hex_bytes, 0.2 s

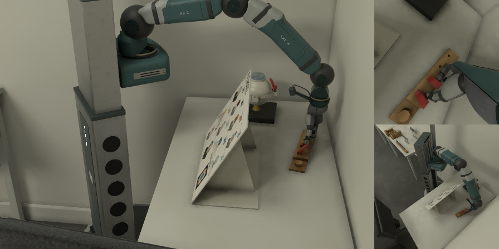R 391 844 1436, -22 80 -56, 30 60 74, 8, tips 19 33 125, 23 70 99, 5 40 64. Base. Camera 887, -1 47 88, 100 2 0

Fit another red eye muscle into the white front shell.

8087F080F800800800E75800800800800800800800800800800800800
